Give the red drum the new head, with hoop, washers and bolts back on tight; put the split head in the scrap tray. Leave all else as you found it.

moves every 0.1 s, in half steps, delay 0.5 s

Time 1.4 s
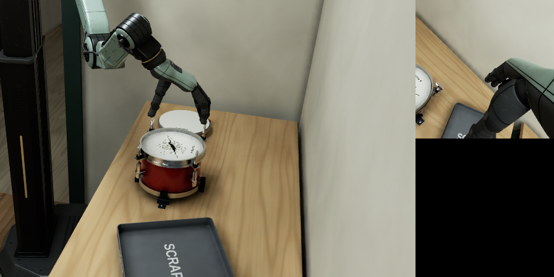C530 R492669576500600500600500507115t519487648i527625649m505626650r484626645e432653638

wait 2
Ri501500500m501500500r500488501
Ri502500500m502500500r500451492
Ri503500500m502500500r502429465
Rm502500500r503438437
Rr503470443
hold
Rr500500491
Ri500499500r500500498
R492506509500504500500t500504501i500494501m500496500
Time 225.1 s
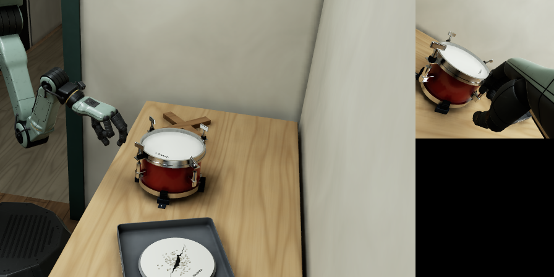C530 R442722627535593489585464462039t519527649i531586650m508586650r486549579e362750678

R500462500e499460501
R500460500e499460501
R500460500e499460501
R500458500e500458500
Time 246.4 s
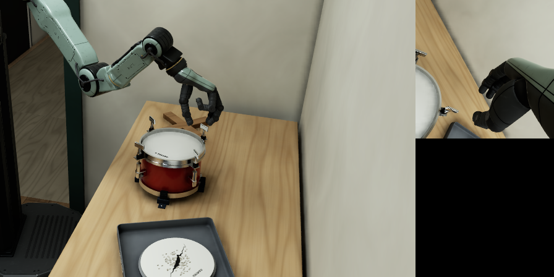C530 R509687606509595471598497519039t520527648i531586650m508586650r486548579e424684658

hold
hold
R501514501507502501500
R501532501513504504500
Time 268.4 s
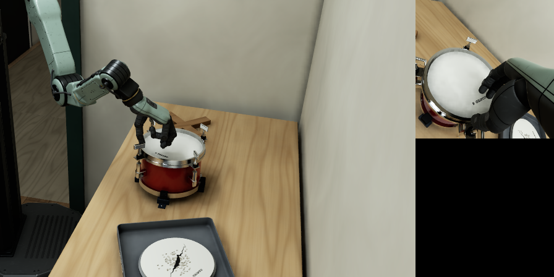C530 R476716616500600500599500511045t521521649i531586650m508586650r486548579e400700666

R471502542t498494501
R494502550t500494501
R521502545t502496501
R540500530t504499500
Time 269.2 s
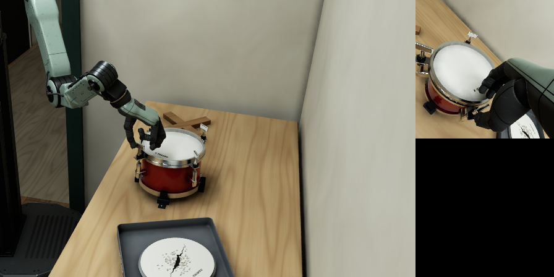C530 R467716615500600500599500511040t515526648i531586650m508586650r486548579e395703667

R479500455t497505499
R460500470t496501499
R448500494t495498500
R451502520
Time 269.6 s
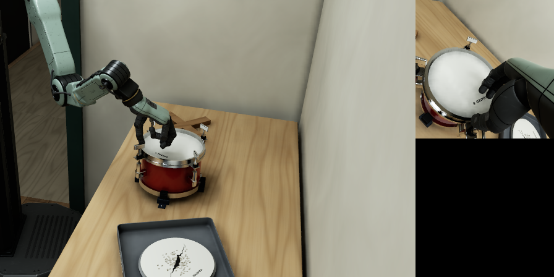C530 R476717617500600500599500511045t521521649i531586650m508586650r486548579e400701667

R470502540t498494501
R494502550t501494501
R519502546t503495501
R539500532
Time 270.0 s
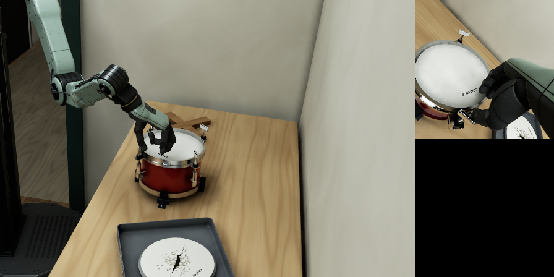C530 R474716608500600500599500511035t522531648i531586650m508586650r486548579e400698662

R548500505t504501500
R546500481t503504500
R529500461t502505500
R507500452t500506499
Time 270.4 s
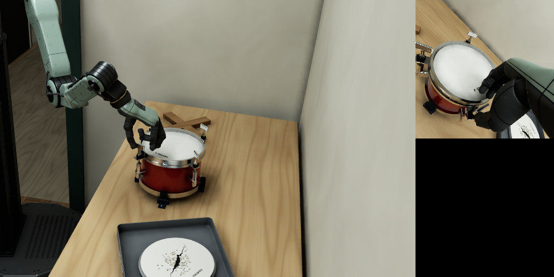C530 R467717615500600500599500511040t515526648i531586650m508586650r486548579e395703667

R486500456t497505499
R471500467
R463500484t495499500
R463500498t496497501
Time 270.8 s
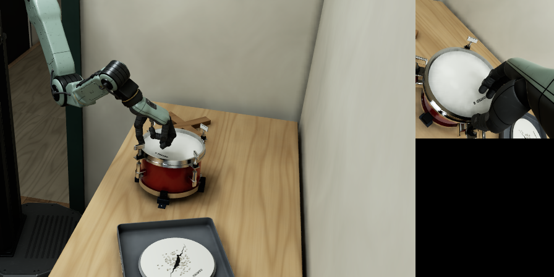C530 R476717617500600500599500511045t521521649i531586650m508586650r486548579e400701667

R470502508t497496501
R479502513t499495501
R485500516t500495501
R489500517t501495500
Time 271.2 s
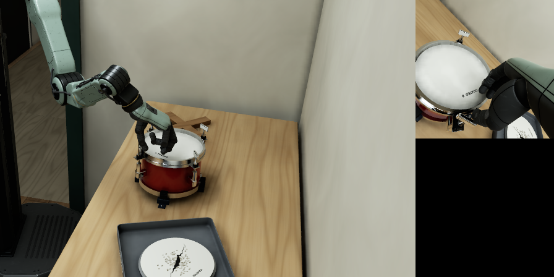C530 R475717608500600500599500511036t522531648i531586650m508586650r486548579e400698662

R496500518t502496500
R503500523t503497500
R509500525t504499500
R513500527t506500501
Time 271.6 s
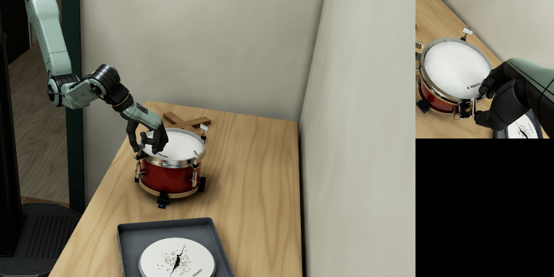C530 R469717609500600500599500511037t517529648i531586650m508586650r486548579e397700663

R516500529t510503501
R516500529t513506501
R516500527t517510500
R513500524t520514500
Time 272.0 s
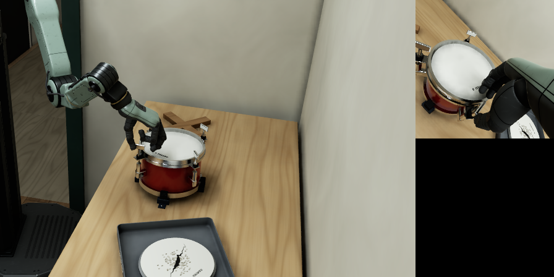C530 R468717613500600500599500511042t515524648i531586650m508586650r486548579e396702666

R510500521t523518500
Rt525522499
Rt527524498
Rt529527497
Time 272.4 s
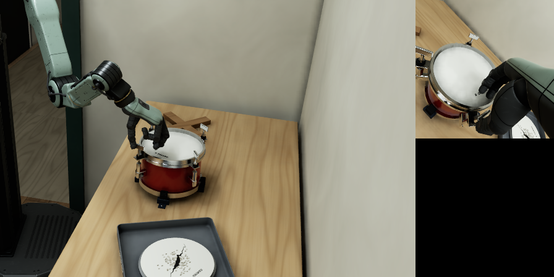C530 R470717616500600500599500511051t508516648i531586650m508586650r486548579e396703668

Rt530529496
Rt531531495
R510500518t531533494
R506500508t532534493
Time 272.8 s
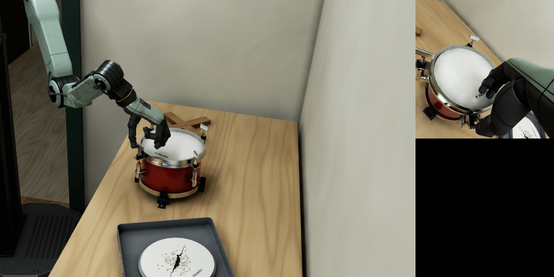C530 R470717617500600499599500512053t507513648i531586650m508586650r486548579e397703668

R499498501t530536492
R490494496t528535491
R491480497t524533491
R504454510t520528491
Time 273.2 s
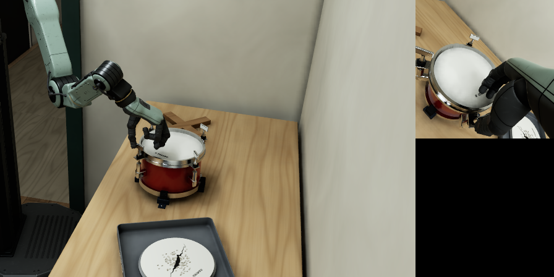C530 R470717616500600499599500512051t510515648i531586650m508586650r486548579e397702668

R530442529t516524491
R562462554t510517494
R579492559t489485505
R583502555500502500500t483476508
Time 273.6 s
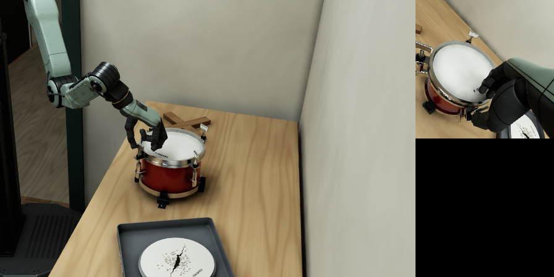C530 R468717612500600500599500512039t523527649i531586650m508586650r486548579e396702666

R580500555t483478506
R579498559t488488502
R581500563t493495501
R583500563
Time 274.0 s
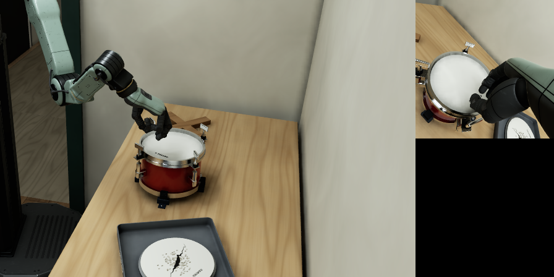C530 R473708618500600500599500512014t541552641i531586650m508586650r486548579e400699665

R583502563
R582500562
R571506554
R552516538
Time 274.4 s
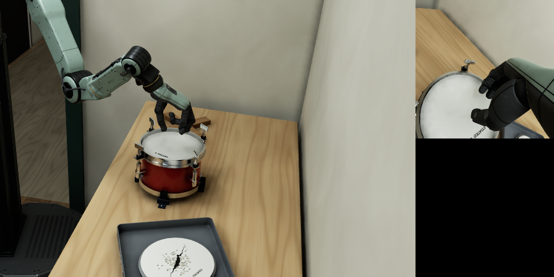C530 R491709630500600500599500511038t523528648i531586650m508586650r486548579e409698671

R530526523
R514532511
R504526504
R500512500
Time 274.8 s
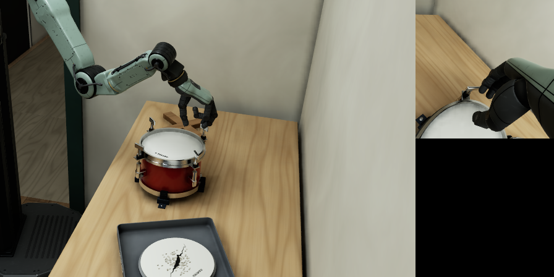C530 R510709644499600500599501511040t520526649i531586650m508586650r486548579e418695677

R500502500
hold
hold
R508498521
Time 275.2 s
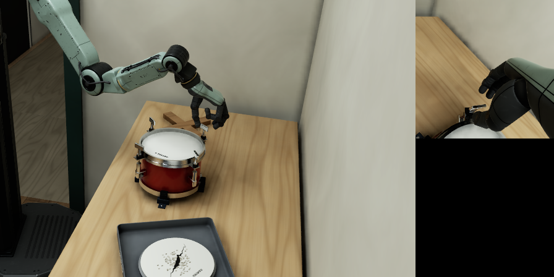C530 R518714650500600500599500511040t520526649i531586650m508586650r486548579e421694680

R519500541
R536500535
R548500516
R546500486t502504499
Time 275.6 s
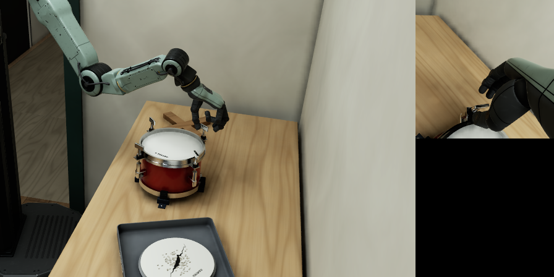C530 R518716650500600500599500511040t520526649i531586650m508586650r486548579e421695681

R535500464t501505499
R510500452
R485500452t498503499
R464500465t497501499
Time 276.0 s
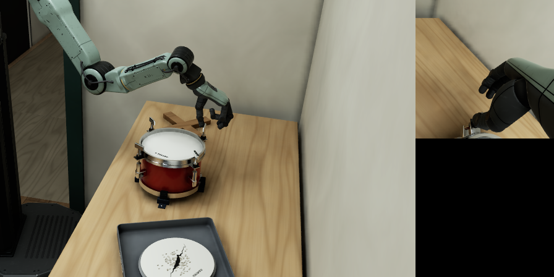C530 R523716656500600500599500511043t519523649i531586650m508586650r486548579e423694683

R450502486t496499500
R451504511t496496501
R463502533t498494501
R487502548t500494501
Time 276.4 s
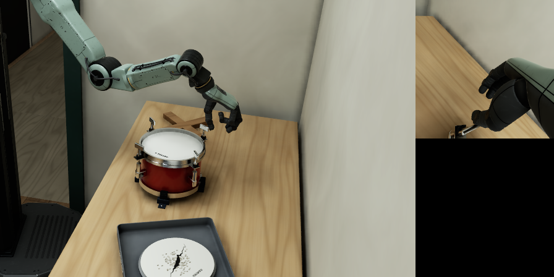C530 R529716649500600500599500510038t522529648i531586650m508586650r486548579e428688679

R511502552t502495501
R535500536t504497501
R548500516
R548500490t504503500
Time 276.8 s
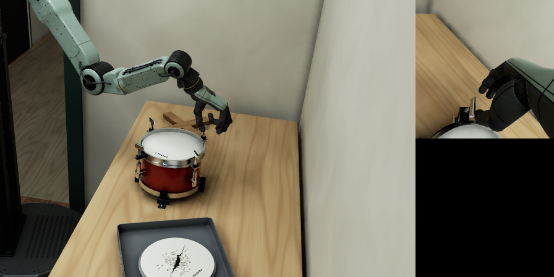C530 R520716648501600500599499510036t517530648i531586650m508586650r486548579e422693679

R537500467t502505499
R513498452t500507499
R489498451t498506499
R465500464t496503500
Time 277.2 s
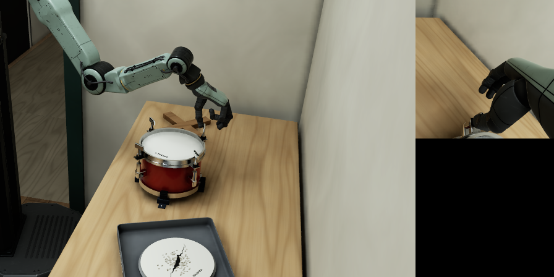C530 R523716656500600500599500511045t518521649i531586650m508586650r486548579e422695683

R451502481
R451504508t496497501
R460502533t498495501
R484502548t499494501
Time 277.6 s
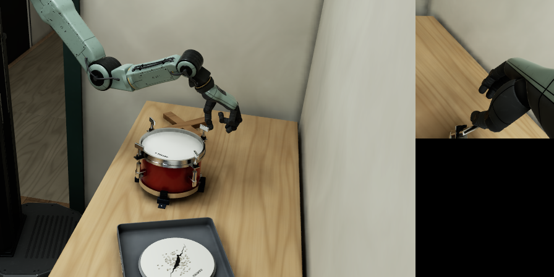C530 R529716649500600500599500510039t524527648i531586650m508586650r486548579e428688679

R510502551t501495500
R533500537t503497500
R547500517t504500500
R548500490t505503500
